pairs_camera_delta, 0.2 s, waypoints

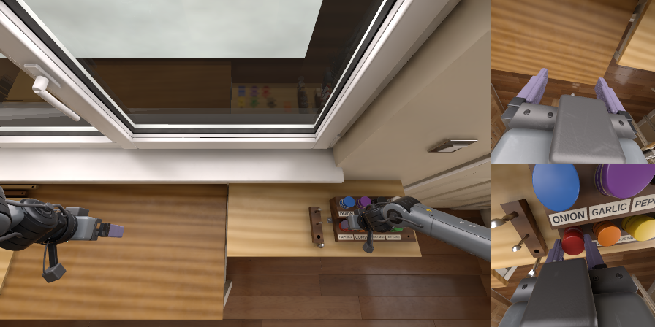R 418 247 863, 0 37 93, 100 0 0, 42. L -388 181 573, 0 36 93, 100 0 0, 94. Base. Head 0 69. Camera 986, 0 -36 -93

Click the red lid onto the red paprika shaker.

R: position x=+0 y=+1 z=+2 grip=-13 | L: position x=+0 y=+0 z=+0 | base forward=+0 left=+0 turn_left=+0.0
